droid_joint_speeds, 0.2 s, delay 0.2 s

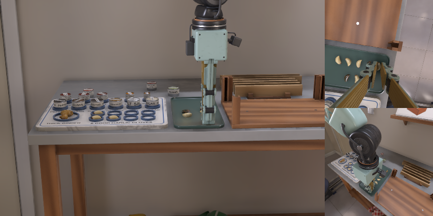R joints 70 60 76 0 44 19, 353 -886 30, 0 0 -100, -100 -2 0, 13. Torso joints 165. Camera -1025 -741 472, 96 -1 -29, -2 -100 -1

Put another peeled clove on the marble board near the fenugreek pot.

[0.00, -0.12, 0.03, 0.00, 0.09, 0.00, 0.94, 0.000]
